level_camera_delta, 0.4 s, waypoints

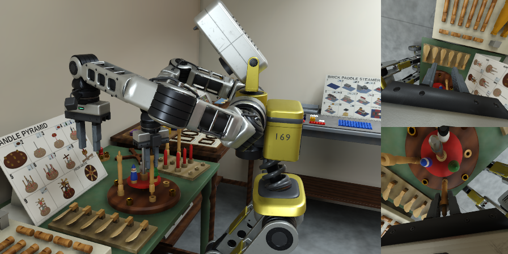R -123 478 1134, 0 100 0, 84 0 54, 18. L -263 333 912, 0 100 0, -92 0 38, 36. Base. Camera 642, 1 29 96, 100 -2 0

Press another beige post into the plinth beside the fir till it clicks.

R502514500500499501482 L500500499500501500500 B500500500
